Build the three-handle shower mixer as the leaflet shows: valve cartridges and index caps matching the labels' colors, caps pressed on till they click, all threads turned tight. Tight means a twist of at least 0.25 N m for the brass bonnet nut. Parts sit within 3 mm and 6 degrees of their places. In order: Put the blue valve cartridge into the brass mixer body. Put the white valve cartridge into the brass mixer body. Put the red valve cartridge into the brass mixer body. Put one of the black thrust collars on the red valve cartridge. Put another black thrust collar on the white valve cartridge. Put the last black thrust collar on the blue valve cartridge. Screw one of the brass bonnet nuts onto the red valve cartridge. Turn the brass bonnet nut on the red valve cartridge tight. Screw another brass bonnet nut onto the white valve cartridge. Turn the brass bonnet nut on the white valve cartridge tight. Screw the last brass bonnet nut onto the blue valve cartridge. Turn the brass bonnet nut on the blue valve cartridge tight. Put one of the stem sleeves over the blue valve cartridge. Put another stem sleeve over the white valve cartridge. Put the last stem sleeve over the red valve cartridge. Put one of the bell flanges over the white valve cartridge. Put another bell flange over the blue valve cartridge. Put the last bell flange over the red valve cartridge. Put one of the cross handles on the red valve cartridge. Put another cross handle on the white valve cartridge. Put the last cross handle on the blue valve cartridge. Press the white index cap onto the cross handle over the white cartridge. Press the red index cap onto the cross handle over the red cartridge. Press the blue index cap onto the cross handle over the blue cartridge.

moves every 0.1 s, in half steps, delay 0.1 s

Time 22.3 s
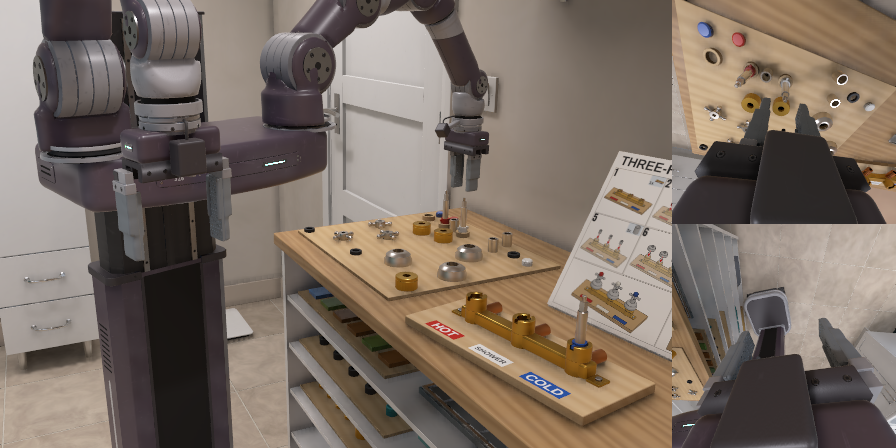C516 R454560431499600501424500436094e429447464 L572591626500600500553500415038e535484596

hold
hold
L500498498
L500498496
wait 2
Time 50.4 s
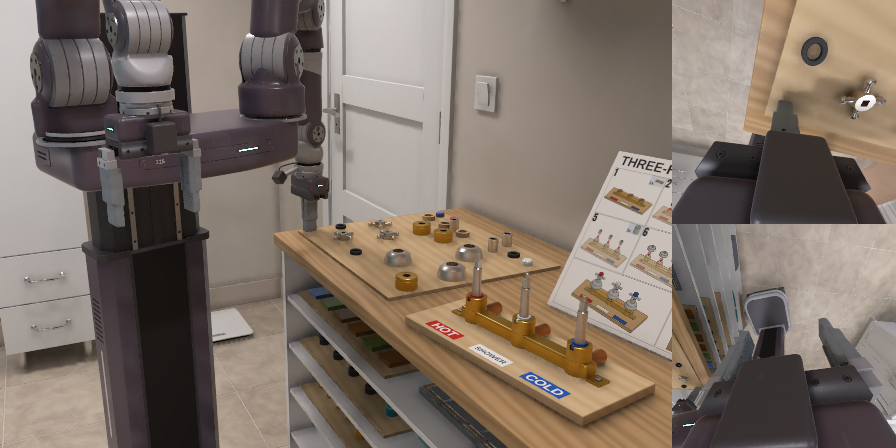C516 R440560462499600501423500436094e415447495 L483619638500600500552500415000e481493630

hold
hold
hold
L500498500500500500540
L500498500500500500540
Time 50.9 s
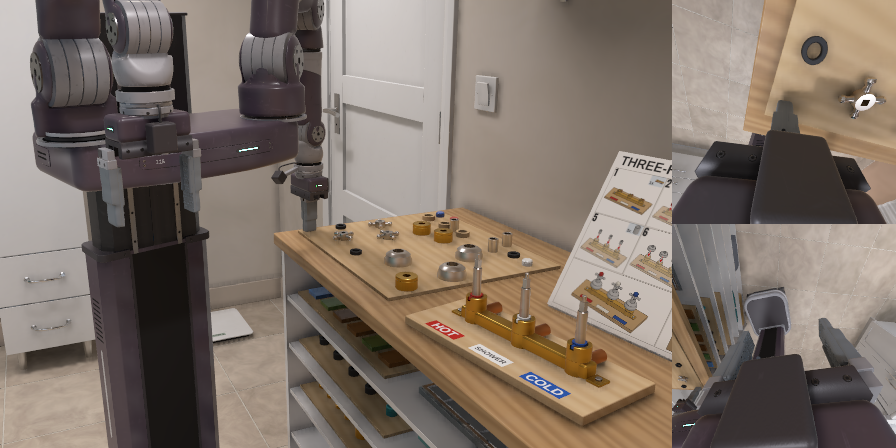C516 R440560462499600501423500436094e415447495 L483619638500600500552500415000e481493630

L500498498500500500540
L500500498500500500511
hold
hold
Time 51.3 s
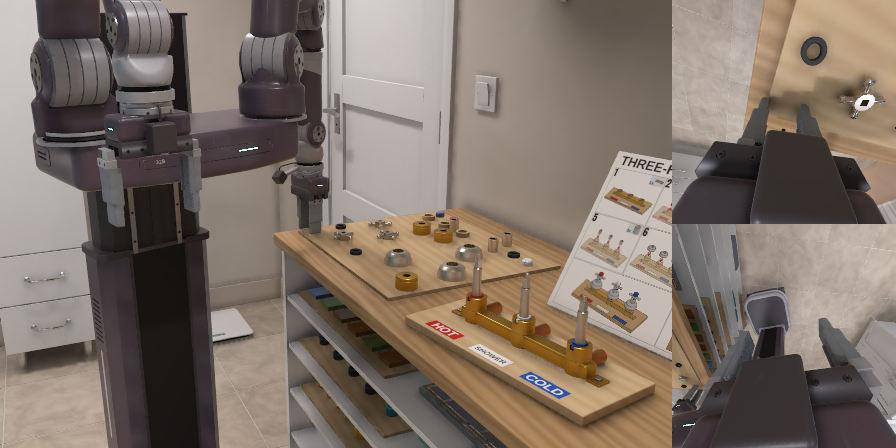C516 R440560462499600501423500436094e415447495 L483619638500600500552500415042e481493630

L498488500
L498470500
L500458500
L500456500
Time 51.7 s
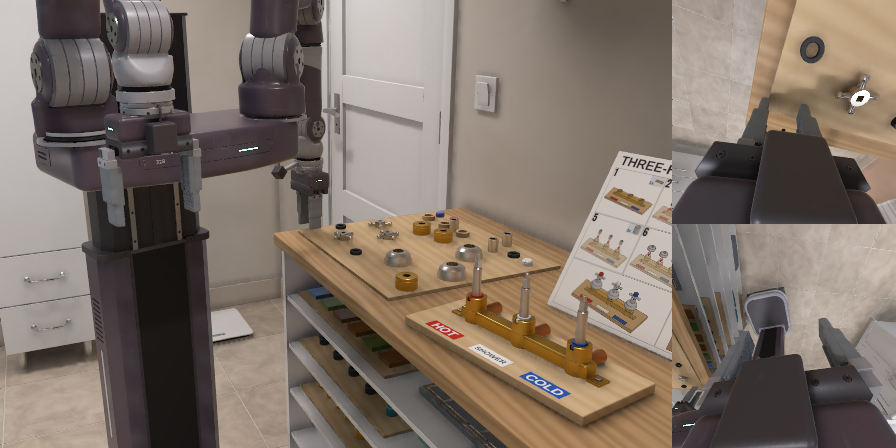C516 R440560462499600500423500436094e415447495 L483615638500600500552500415042e481490630

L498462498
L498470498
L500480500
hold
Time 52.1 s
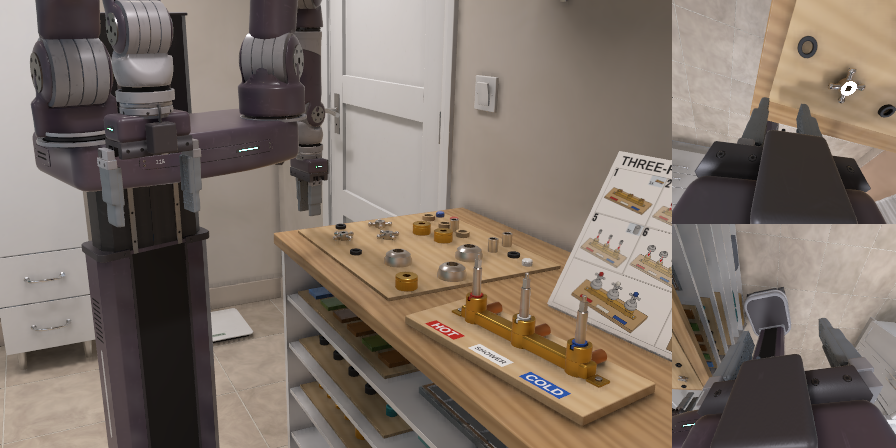C516 R440560462499600501423500436094e415447495 L483608638500600500552500415042e481482629

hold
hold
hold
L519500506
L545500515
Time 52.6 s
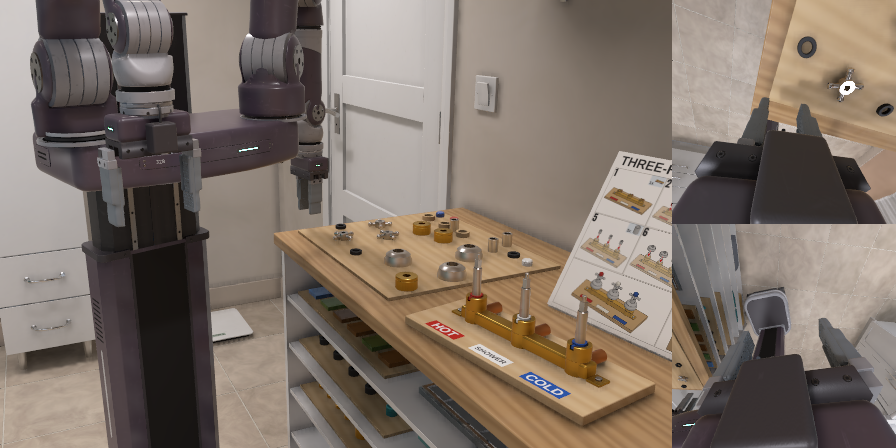C516 R440560462499600501423500436094e415447495 L483607638500600500552500415042e481481630

L566498523
L576502526
L564520521
L543536512
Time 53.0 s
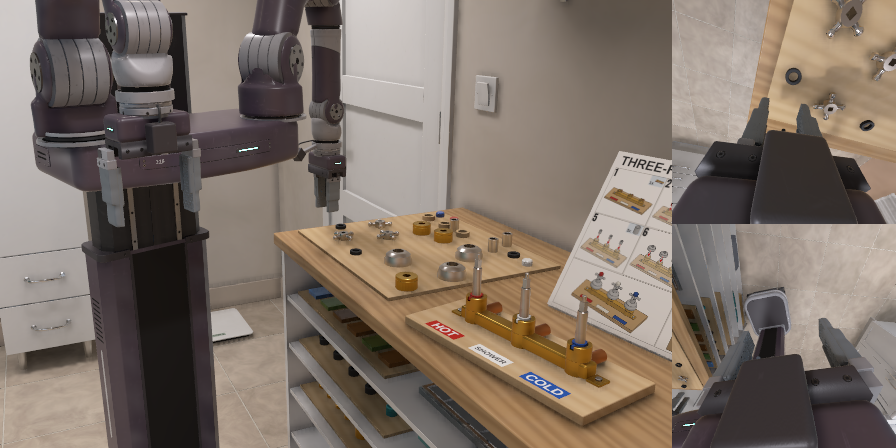C516 R440560462499600501423500436094e415447495 L496607642499600500552500415042e492481635

L521542506
L504540500
L498532498
L498520498
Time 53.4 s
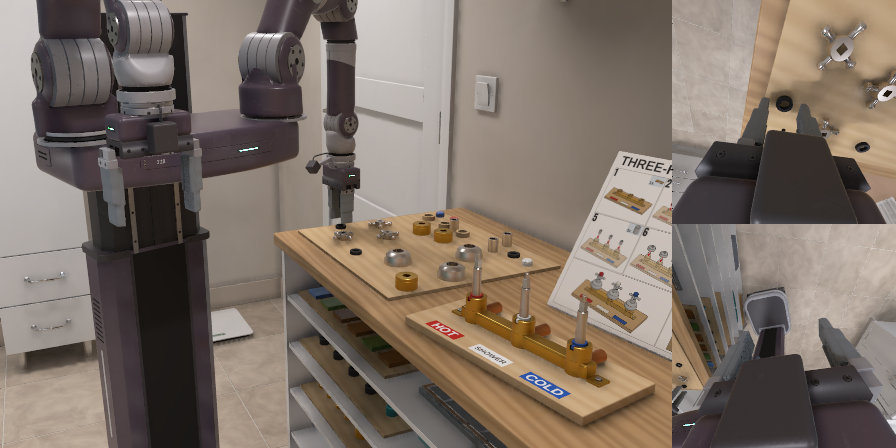C516 R440560462499600501423500436094e415447495 L502616644500600499552500415042e498490637

L498510498
hold
L500498500
L500498500502500500460
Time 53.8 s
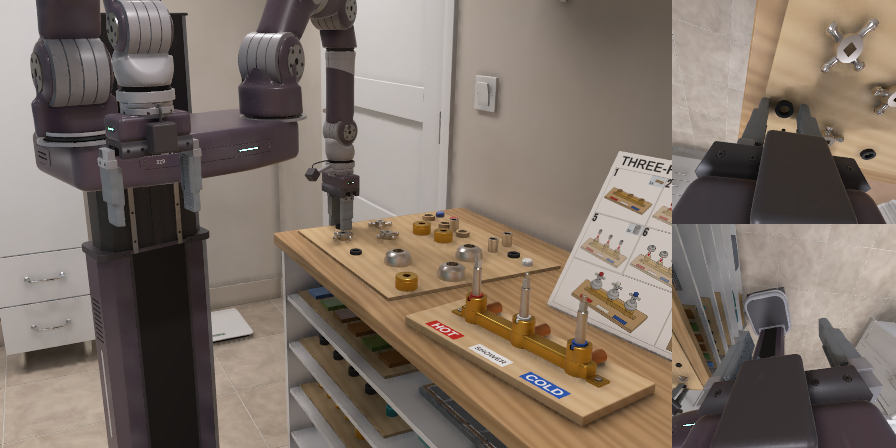C516 R440560462499600501423500436094e415447495 L502619644500600500552500415042e497493637

L500498500500500500460
L498498498500500500460
L498498498
hold
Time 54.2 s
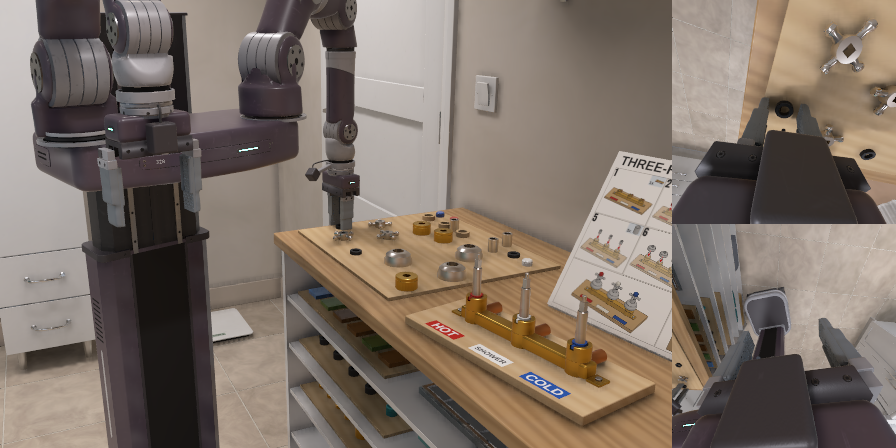C516 R440560462499600501423500436094e415447495 L502619644500600500552500415042e497493637

L498498498500500500470
L498500500
hold
hold
hold
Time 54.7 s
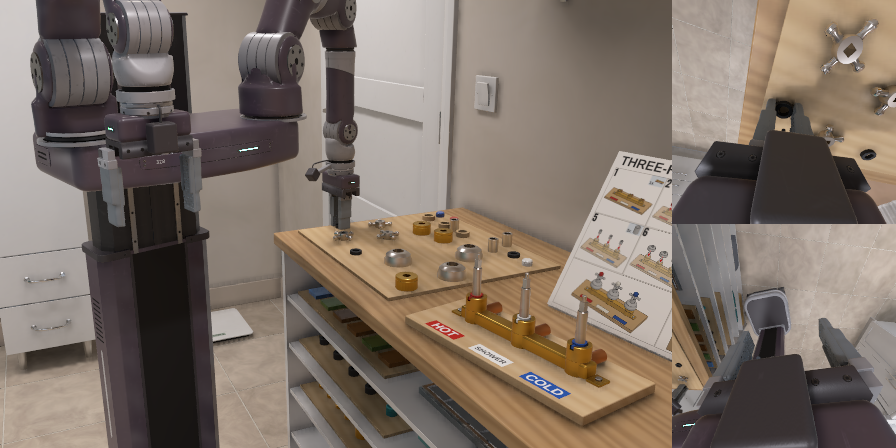C516 R440560462499600501423500436094e415447495 L502619644500600500552500415025e497493636

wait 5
L498472498
L498446496
L506430477
L515428453500502500500
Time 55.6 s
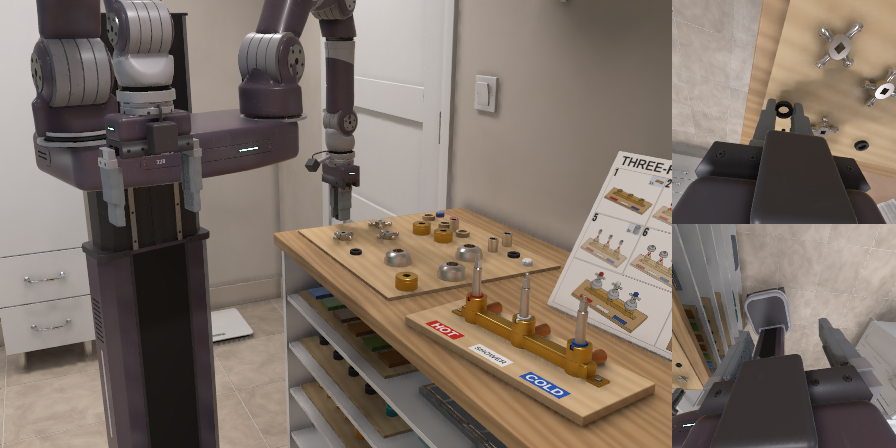C516 R440560462499600500423500436094e415447495 L502612644500600500552500415025e497487636

L525444428
L532466407498504500500
L534476399
L534478399498504500500
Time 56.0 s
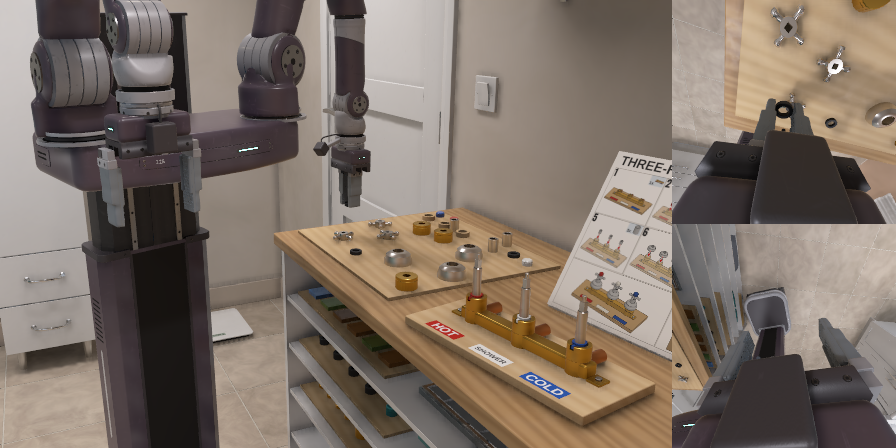C516 R440560462499600500423500436094e415447495 L508601628500600501550501414025e500476622

L535478399498504500500
L533478399498504498500
L531480399498504498500
L530482401498504500500
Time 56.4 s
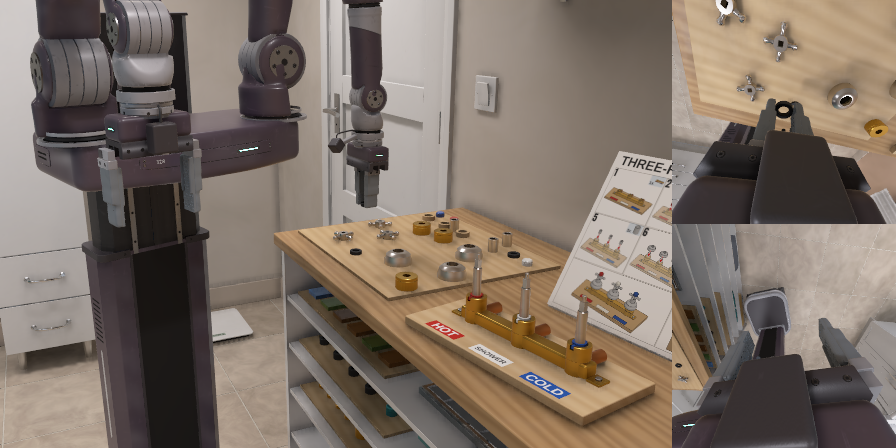C516 R440560462499600500423500436094e415447495 L517596607500600501548501412025e505471603

Re500502500 L532482403500504500500e557478432
Re500504500 L532482401500504500500e556478425
Re500504500 L536482403500504500500e534482419
L540480404500504500500e496486419
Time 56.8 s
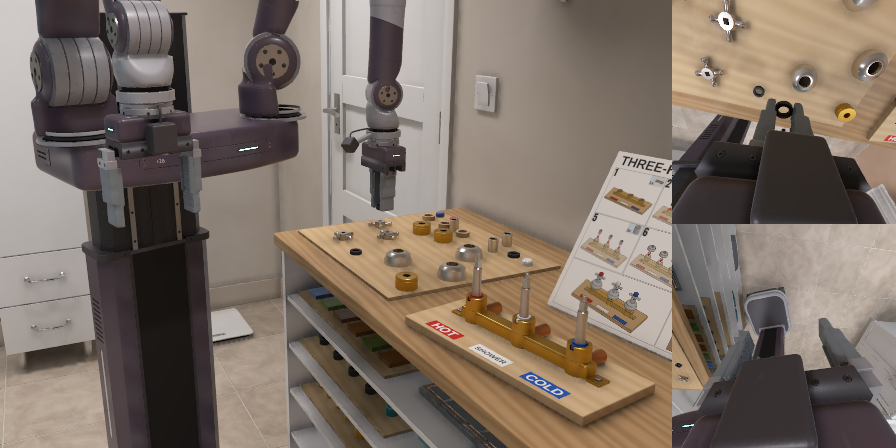C516 R440560462499600501423500436094e415447495 L524592586500600500546500411025e516466587

L542478402500504500500e476490423
L540478400500504500500
L537486397498504500500
L538492399498504500500
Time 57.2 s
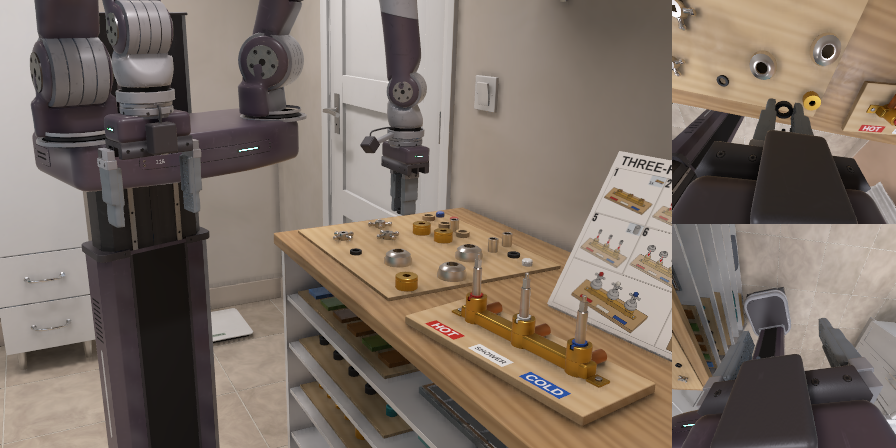C516 R440560462499600501423500436094e415448495 L533588565500600501544501410025e515464571

L540492400498504500500
L539492397498504500500
L537492397498504500500
L536492399496504500500
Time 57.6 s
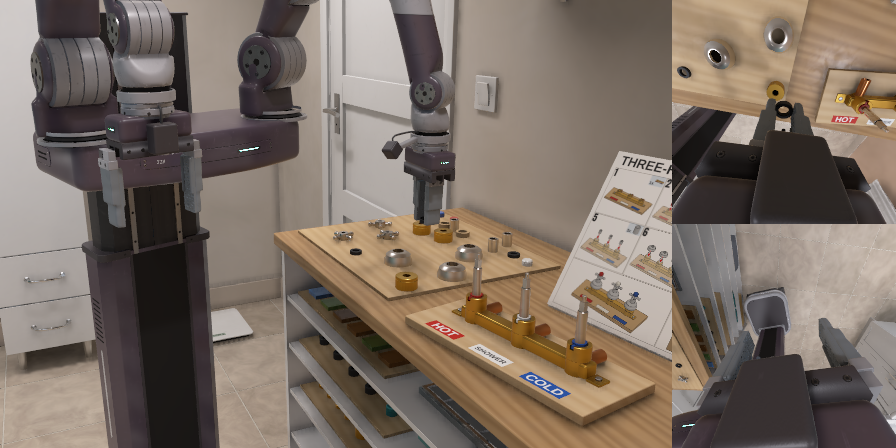C516 R440560462499600501423500436094e415448495 L541587543500600502541502409025e515466558

L538492399496504500500
L538494401498504498500
L536494407498504498500
L533494415
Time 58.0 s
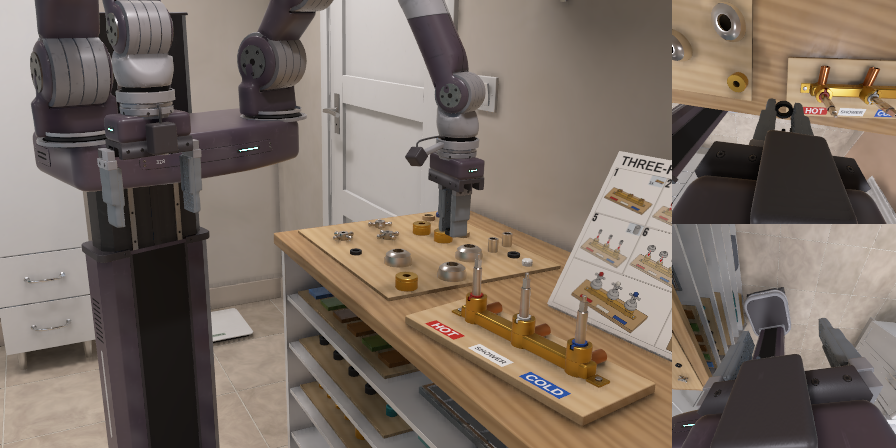C516 R440560462499600501423500436094e415448495 L549586522500600501538501408025e517471547

L527494428498502500500
L522494442
L516496457498502498500
L511496471
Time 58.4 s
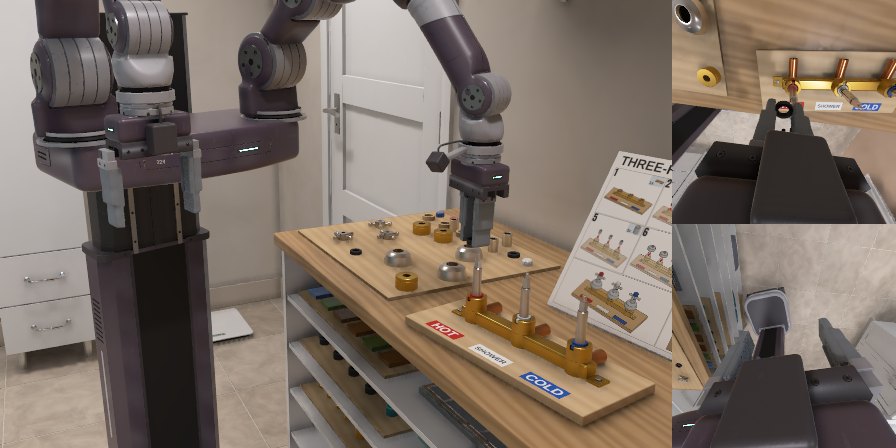C516 R440560462499600501423500436094e415448496 L555585507500600501537501407025e518477540

L504496484
L500498496
hold
hold
hold
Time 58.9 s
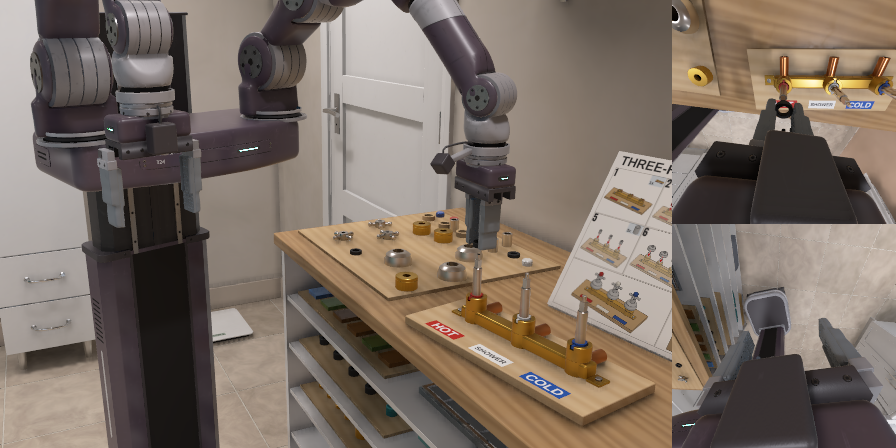C516 R440560462499600501423500436094e415448496 L556585504500600500537500407025e518479538

hold
hold
L498498504
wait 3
L496506500
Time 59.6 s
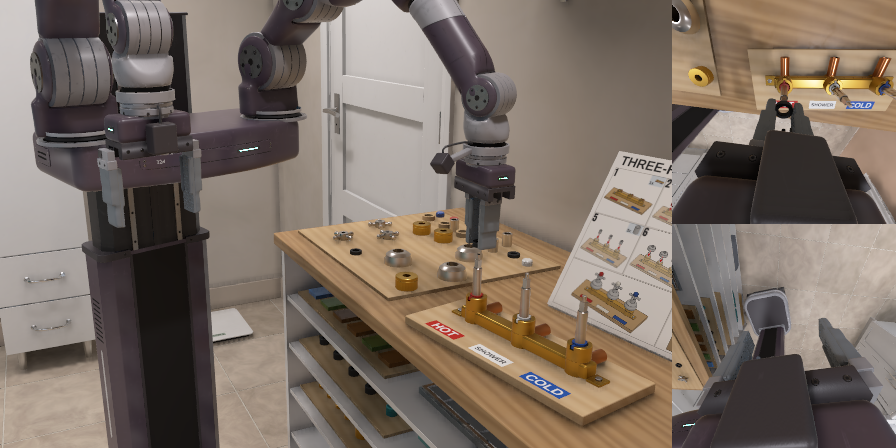C516 R440560462499600501423500436094e415448496 L556585505500600500537500407025e518479538

L494514499
L494524499
L498530502
L498528502
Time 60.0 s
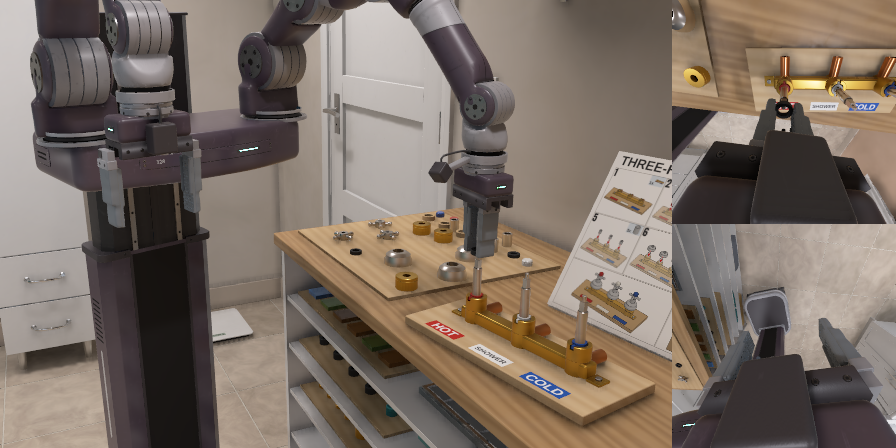C516 R440560462499600501423500436094e415448496 L555589504500600500537500407025e519481537

L500522502
L498518502
L498518502
L498526500
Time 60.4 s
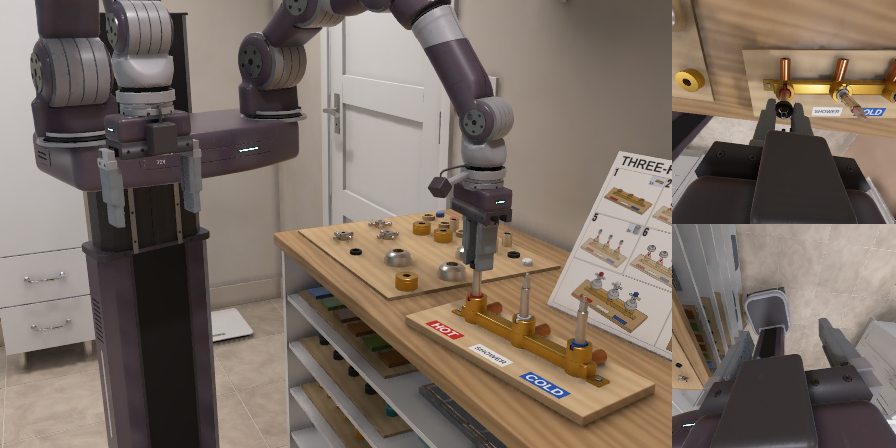C516 R440560462499600501423500436094e415448496 L555594505500600500537500407025e520485536

L498534502
L498538502
L500536502
L500528502
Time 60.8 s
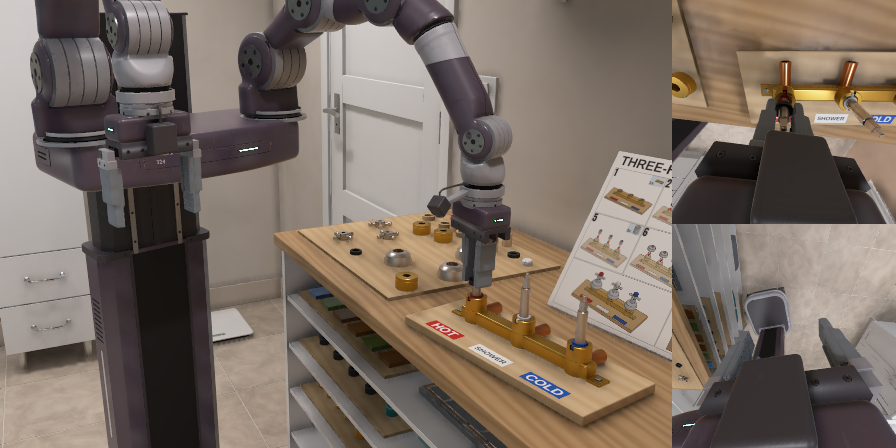C516 R440560462499600501423500436094e415448496 L555602505500600500537500407025e522490535

L498518502
hold
hold
L498500502
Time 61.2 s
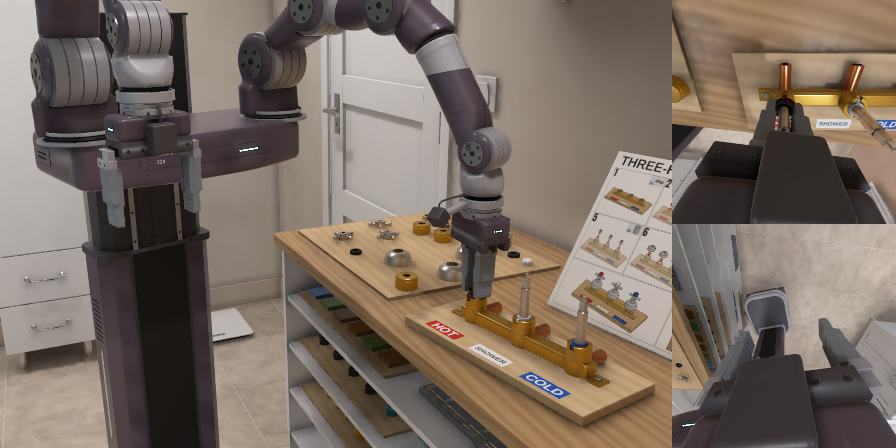C516 R440560462499600501423500436094e415448496 L555605505501600500537500407025e523494534

hold
L498500502500500502518
hold
hold
hold
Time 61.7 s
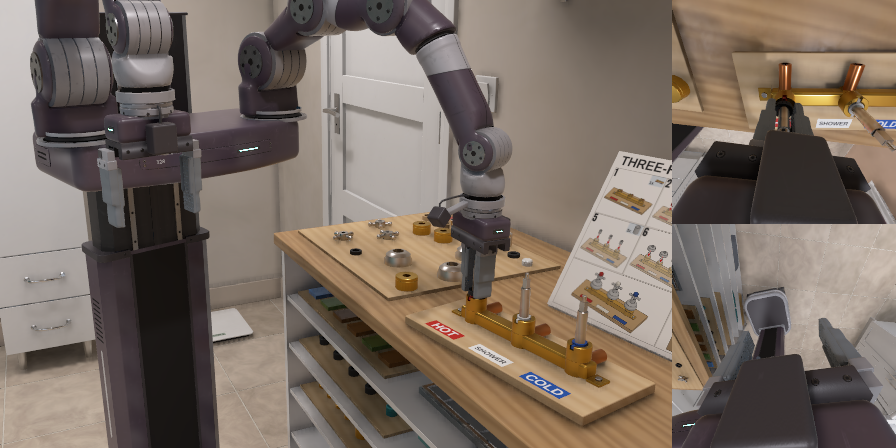C516 R440560462499600501423500436094e415448496 L555605505500600500537500407025e523494534

hold
hold
hold
hold
L500472500
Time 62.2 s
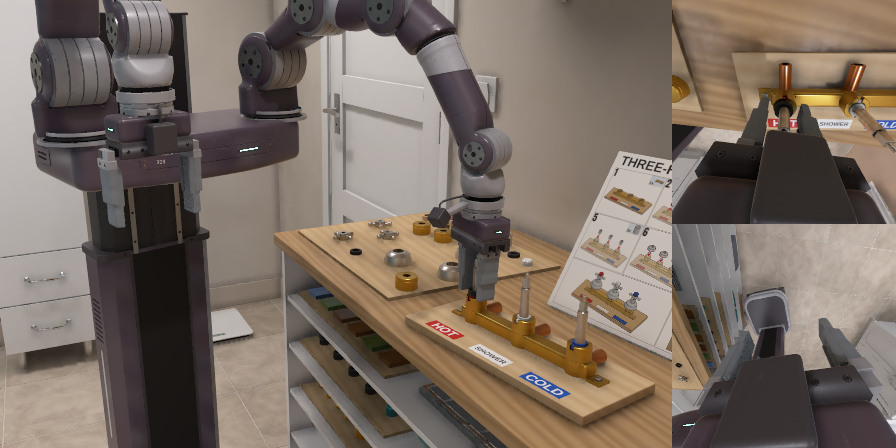C516 R440560462499600501423500436094e415448496 L555606505500600500537500407043e523494534

L500444500
L498418502
L495406508
L487418533
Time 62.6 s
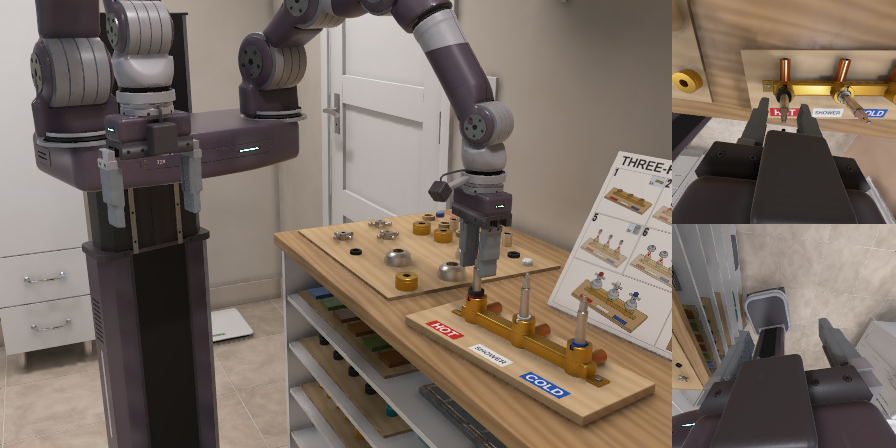C516 R440560462499600501423500436094e415448496 L555593505500600500537500407043e521486536

L477440564
L469472587
L464496599
L461508603
